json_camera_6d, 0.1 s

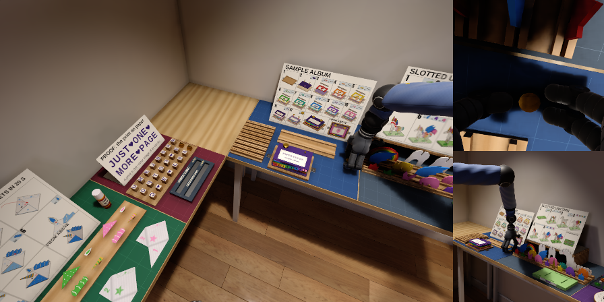R 566 49 1020, 1 66 75, -28 72 -63, 36, tips 0 -30 158, 15 28 159, -15 29 159. Base. Camera 1586, 0 -66 -75
{"arm": {"position": [0.566, 0.049, 1.020], "rotation": [0.959, 0.207, -0.192, -0.282, 0.722, -0.632], "gripper": 0.036, "thumb": [0.000, -0.030, 0.158], "index": [0.015, 0.028, 0.159], "middle": [-0.015, 0.029, 0.159]}, "base": [0.000, 0.000, 0.000]}

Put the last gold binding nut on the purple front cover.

{"arm": {"position": [0.566, 0.052, 1.022], "rotation": [0.959, 0.207, -0.193, -0.282, 0.722, -0.631], "gripper": 0.014, "thumb": [0.000, -0.018, 0.159], "index": [0.015, 0.017, 0.160], "middle": [-0.015, 0.018, 0.160]}, "base": [0.000, 0.000, 0.000]}
